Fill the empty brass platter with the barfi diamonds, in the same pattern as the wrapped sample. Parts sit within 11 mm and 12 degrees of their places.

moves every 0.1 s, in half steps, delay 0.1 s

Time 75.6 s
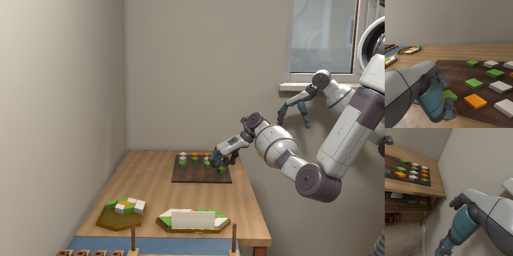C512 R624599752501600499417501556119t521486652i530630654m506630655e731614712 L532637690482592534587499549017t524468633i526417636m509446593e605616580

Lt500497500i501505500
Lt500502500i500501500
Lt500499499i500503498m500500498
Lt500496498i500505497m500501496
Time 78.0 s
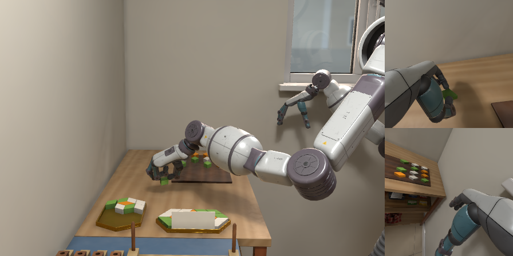C512 R625599752501600499417501556119t521486652i530630654m506630655e731614712 L468630621494593537598499517013t524466634i526422636m509444579e581588523

L397500388502514501500
L399502390502514501500
L400502391500514500500
L404502396500512500500
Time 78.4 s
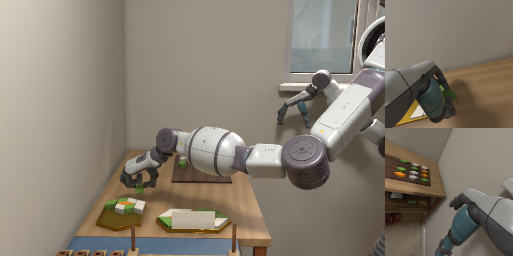C512 R625599752501600499417501556119t521486652i530630654m506630655e731614712 L448630598498592538600499507013t524466634i526422636m509444579e573577520

L417510412502510501500
L438520430500508503500
L462520457
L480514480499502502500
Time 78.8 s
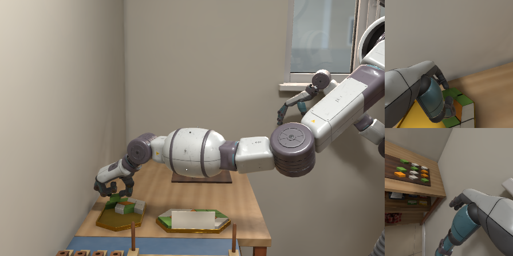C512 R624599752501600500417501556119t521486652i530630654m506630655e731614712 L432632582501592539600499499013t524466634i526422636m509444579e566573525

L494506495
L498504499
hold
hold
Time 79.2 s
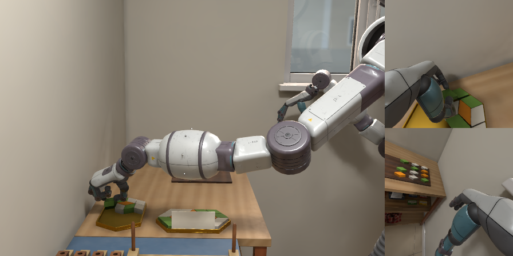C512 R624599752501600499417501556119t521486652i530630654m506630655e731614712 L431634580501592539600500499013t524466634i526422636m509444579e566573526

hold
L500506500
L497510500497500500500
L497518500
L499522502
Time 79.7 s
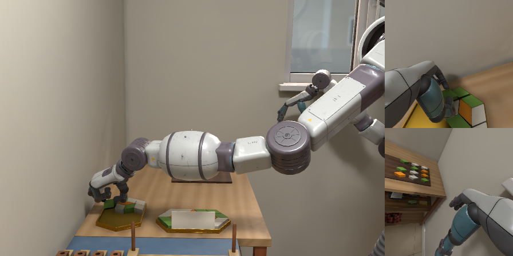C512 R625599752501600499417501556119t521486652i530630654m506630655e731614712 L430635580501593537600500499013t524466634i526422636m509444579e565573527

L499520502
L498512503
L496502502
hold
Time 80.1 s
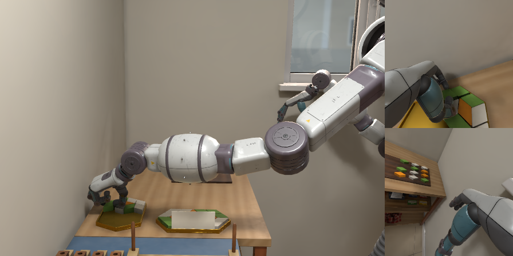C512 R624599752501600499417501556119t521486652i530630654m506630655e731614712 L430638581501593537600500499013t524466634i526422636m509444579e565574529

hold
hold
L500502500t500496498i501504498
Lt501500500i500501500
Lt500501500i500499500
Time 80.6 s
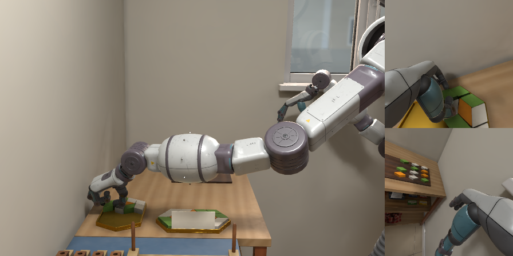C512 R625599752501600499417501556119t521486652i530630654m506630655e731614712 L430638581501593537600500499013t524466634i526421636m509444579e565574529

L502498501
L502486501t500502500i500498500
L502474504t500503500i500497500m500501502
L510470520500502500500t500504500i499494500m500501507e498490486
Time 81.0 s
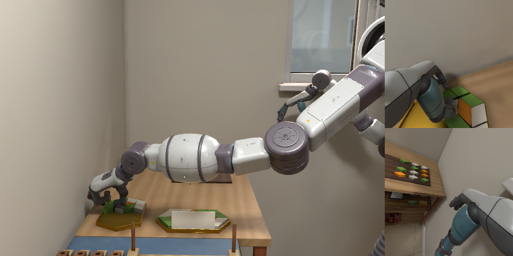C512 R624599752501600499417501556119t521486652i530630654m506630655e731614712 L430637581501593537600500499015t524467634i526420636m509444579e565573528

L520476546501506498500t500502500m500500507
L534486580501508498500m500500508
L544494606500510500500t500499500m500500507
L555500627500512500500
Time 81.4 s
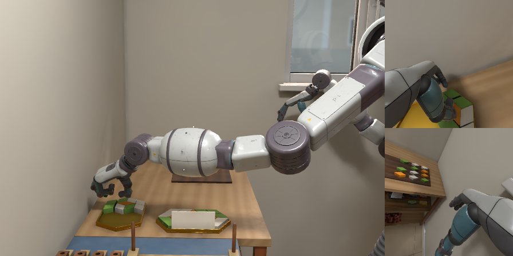C512 R625599752501600499417501556119t521486652i530630654m506630655e731614712 L435632592503593538600499495020t524470634i525415636m509445588e566575528

L558498633500512500500
L562500638501512498500m499500501
L562500638501514498500e501524541
L561500640503514500500m500500501e497522549
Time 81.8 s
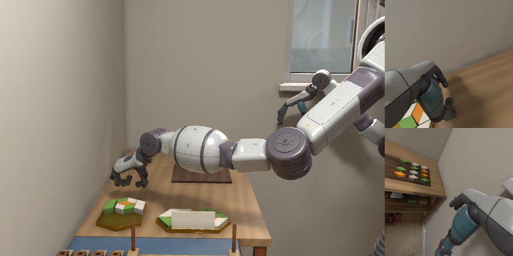C512 R625599752501600499417501556119t521486652i530630654m506630655e731614712 L447632619506593537599499487019t524469634i525414636m508445592e568580535

L559500638502514501500e498522554
L559500641500512500500
L561500640501512498500
L559500638501512498500
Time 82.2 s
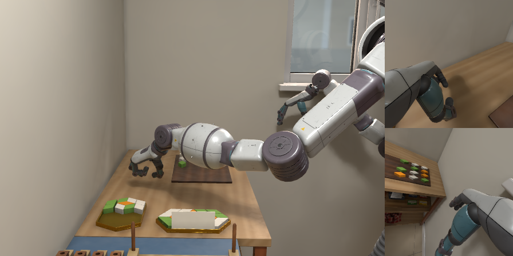C512 R624599752501600500417501556119t521486652i530630654m506630655e731614712 L460633648509593537598500478019t524469634i525414636m509445593e567585547

L559498638500514500500
L561498640500514500500
L562500638500514500500e500512581
L561500640502512501500e500508584
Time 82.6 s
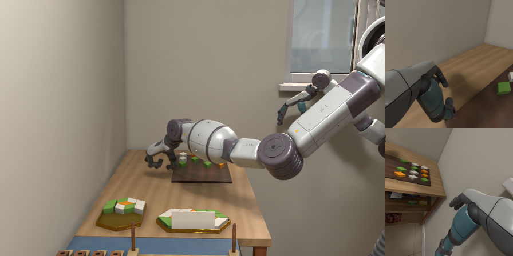C512 R624599752501600500417501556119t521486652i530630654m506630655e731614712 L472632676513592536595499469019t524469634i525414636m509445593e567589564

L559500638502512501500
L561498640501512498500
L560500637501512498500
L562502638500512500500
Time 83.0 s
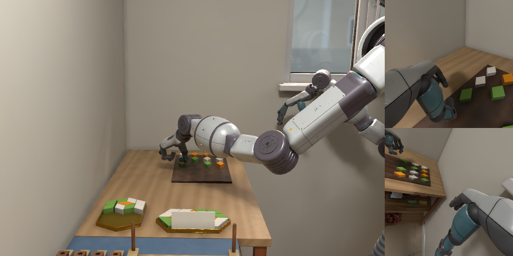C512 R624599752501600500417501556119t521486652i530630654m506630655e731614712 L485632704516592535592499460019t524469634i525414636m509445593e568589584

L560500637502514501500
L560498637502514501500e509480604
L557500629502512501500
L549506610500508500500
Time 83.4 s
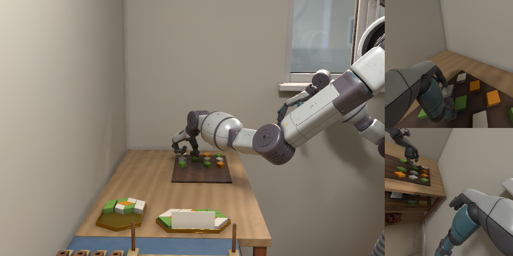C512 R624599752501600500417501556119t521486652i530630654m506630655e731614712 L497633732519592534588499452019t524469634i525414636m509445593e571586605

L537516585500506500500
L522516550500504503500
L510510526
hold
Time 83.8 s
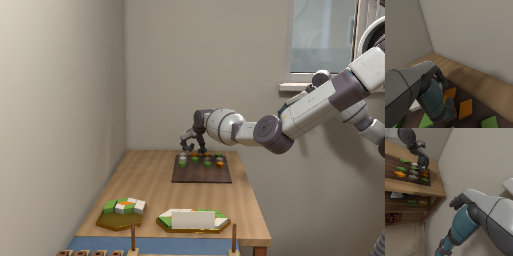C512 R625599752501600499417501556119t521486652i530630654m506630655e731614712 L504635748520592532585500448019t524469634i525414636m509445593e574583617

hold
hold
hold
hold
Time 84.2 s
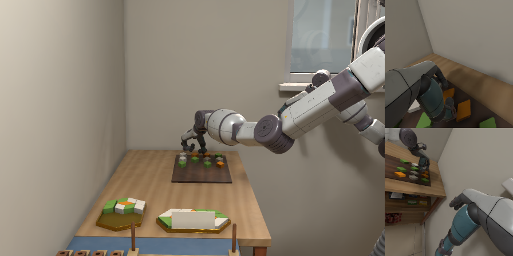C512 R624599752501600499417501556119t521486652i530630654m506630655e731614712 L504635748520592533585500448019t524469634i525414636m509445593e574583617

L500510500t500496500i501504500
L500518500498498499500t500495500i501506500
L501516498
L500506500i500501499
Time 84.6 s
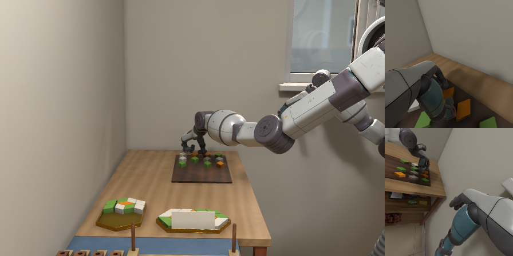C512 R625599752501600499417501556119t521486652i530630654m506630655e731614712 L504638748520592533586499449013t524466634i526419636m509445593e575583618

Lt500503499i500501499
Lt500500498i500504498m500500498
Lt500496498i501507498m500501496
Lt500493498i501508498
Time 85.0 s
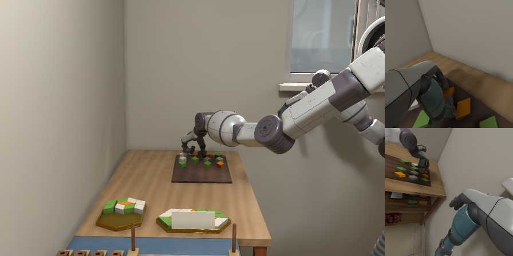C512 R624599752501600499417501556119t521486652i530630654m506630655e731614712 L504638748520592532586499449014t524467633i526421635m509445592e575583617

L498496499m500500496
L498480499t501492497i502509497m500500496
L498464496500498500500m500500496
L495458478502494501500t501492497m500500496
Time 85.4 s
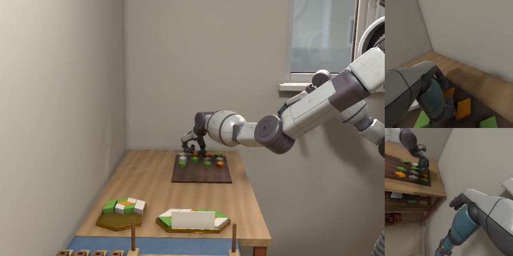C512 R624599752501600499417501556119t521486652i530630654m506630655e731614712 L504636748520592533586499449012t524466634i527422636m509446586e574583617

L487466452500488500500m500500496
L476482415500480500500e489528423
L467490390501472498500m500500496e493534405
L463502366500466497500
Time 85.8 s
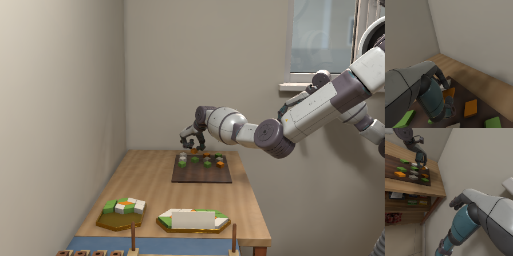C512 R625599752500600499417501556119t521486652i530630654m506630655e731614712 L500629736516592535591500459012t524466634i527422636m509446582e572588602

L459502358498464499500
L457500354500464500500m500498499
L459500355500464500500e512526400
L459502355498462499500e512520405
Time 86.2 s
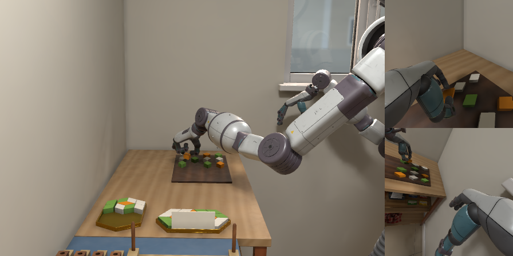C512 R625599752500600499417501556119t521486652i530630654m506630655e731614712 L491630704506592539599500486013t524466634i527422636m509444579e575596581

L457500354498462499500
L457504354498462499500
L457502354498462499500
L457500354498462499500e514504424
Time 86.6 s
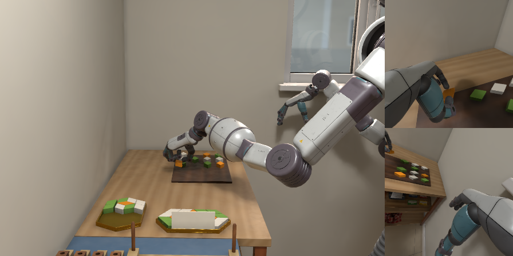C512 R624599752500600499417501556119t521486652i530630654m506630655e731614712 L483629678497592539600499509013t524466634i527422636m509444579e579599564

L457502354497462500500e511500425
L457502354497462500500e512498430
L457502354498462499500e514498437
L456500356498462499500e512494443
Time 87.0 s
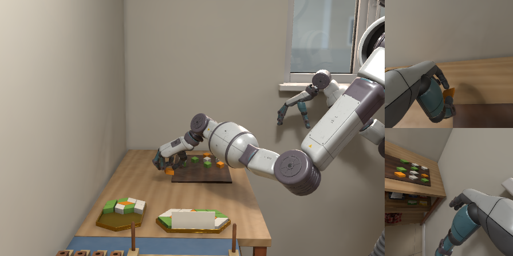C512 R624599752500600499417501556119t521486652i530630654m506630655e731615712 L473629645486592536592499538013t524466634i527422636m509444579e581599549

L457502354498462499500e511492447
L459502355497462500500e510492452
L457500354497462500500e507490455
L456504356498462499500e505490461
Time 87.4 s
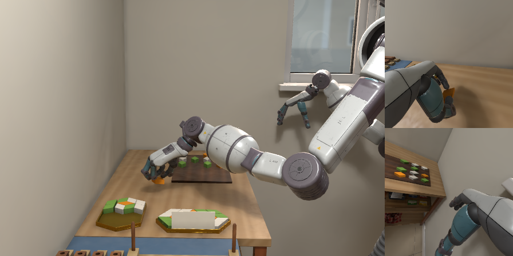C512 R624599752500600499417501556119t521486652i530630654m506630655e731614712 L465629619478592532581499558013t524466634i527422636m509444579e584598538

L456502356498462499500e502488466
L458504360498462499500e501488470
L460504364497464500500e497486475
L466516384497470500500e498490483
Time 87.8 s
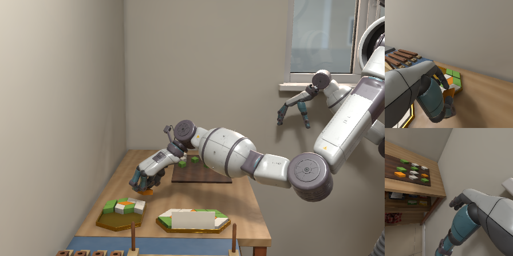C512 R624599752501600499417501556119t521486652i530630654m506630655e731614712 L456630590471592526564498577013t524466634i527422636m509444579e584595532

L474526411497476500500e499494492
L483524444498484499500e498498499
L489512471e497500500
L497506490499496502500e499500502
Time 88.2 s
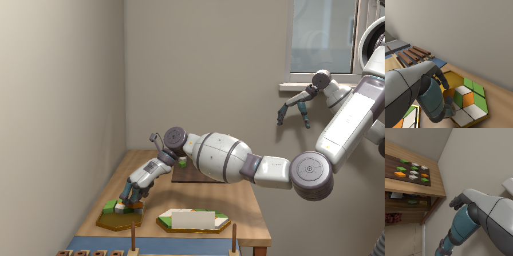C512 R624599752501600499417501556119t521486652i530630654m506630655e731614712 L451633573469593521552498586013t524466634i527422636m509444579e584594530

hold
hold
hold
hold
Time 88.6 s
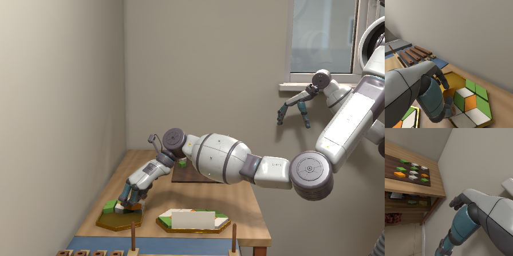C512 R625599752501600499417501556119t521486652i530630654m506630655e731614712 L451634573468593520551499586013t524466634i527422636m509444579e584594530

hold
L496502499498494499500
L494504498497488498500
L496506499497490498500
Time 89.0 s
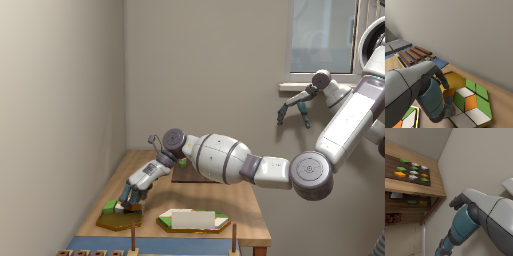C512 R625599752501600499417501556119t521486652i530630654m506630655e731614712 L450634572468593518548500588013t524466634i527422636m509444579e583594532

L497508500
L500516500
L502520501
L500518503
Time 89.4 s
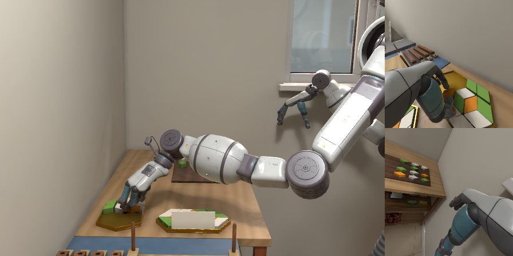C512 R625599752501600499417501556119t521486652i530630654m506630655e731614712 L450637572468593516546500589013t524466634i527422636m509444579e583595534

L499510504
hold
hold
L500502500
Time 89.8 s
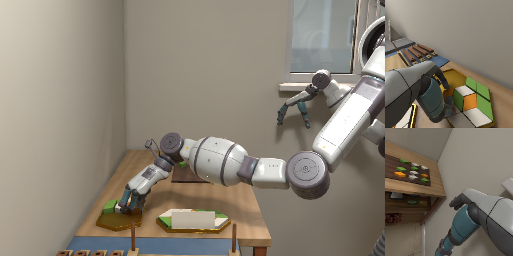C512 R625599752501600499417501556119t521486652i530630654m506630655e731614712 L450638573468593516546500589013t525466634i527422636m509444579e583595535

hold
Lt501494498i500506497
L500504500t500498499i500502499
Lt500501500i501500500
Li501499500
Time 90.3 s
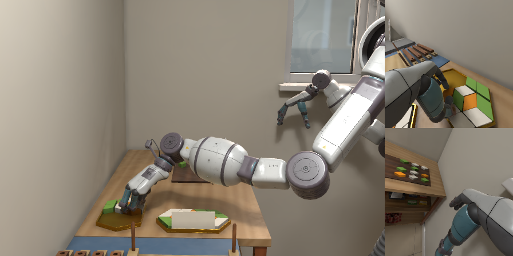C512 R625599752501600499417501556119t521486652i530630654m506630655e731614712 L450639573468593516546500589013t525465633i527421636m509444579e583595535

L500500500t499502500i500499500
L500488500i499498500
L500474503t499504501i499497500
L510468520500506500500t500505500i499494499m500501504
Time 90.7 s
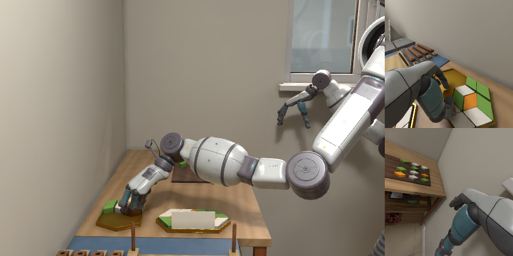C512 R624599752501600499417501556119t521486652i530630654m506630655e731614712 L450636573468593516546500589016t524468633i526419636m509444579e583595535

L523474541501514498500t500502500m500502508e504500488
L542486569501524498500m500502509e515508484
L556492590500532500500t500499500m500500508e521512486
L567500612500538500500m500500506e527516491
